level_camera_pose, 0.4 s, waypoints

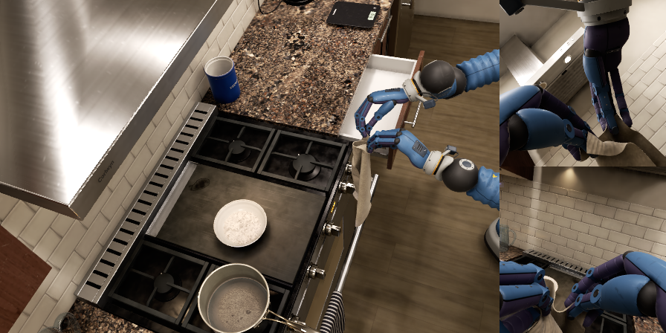R 160 1051 869, -46 78 -41, -87 -32 38, 0, tips 13 42 143, 23 48 142, 5 51 144, -11 42 138. L 173 1052 824, -76 48 44, 36 87 -32, 0, tips 10 -38 143, 17 -47 144, 4 -47 144, -11 -42 138. Camera 2310, -14 79 60, 99 17 0
R540763467454578459413468538000t500500500i500500500m500500500r500500500 L543763456424548544536587468000t500500500i500500500m500500500r500500500

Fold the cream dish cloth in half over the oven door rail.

R536764469453578459413468538000t504525495i496485493m500488494 L539764458424548544537587468000t507471495i502520490m502510494r500499500
